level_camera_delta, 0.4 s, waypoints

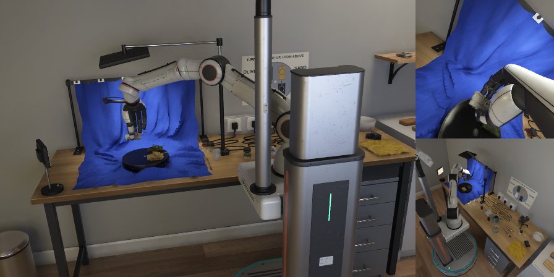R -391 616 1776, 0 100 0, -19 0 98, 40, tips 21 37 177, 29 98 178, 6 98 177, -18 95 173, -39 96 155. Base. Camera 757, -2 35 94, 100 4 0

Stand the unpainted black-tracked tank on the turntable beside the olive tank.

R499559497500500500485t501512498i501493499m500496499r500499500l500500500 B500500500
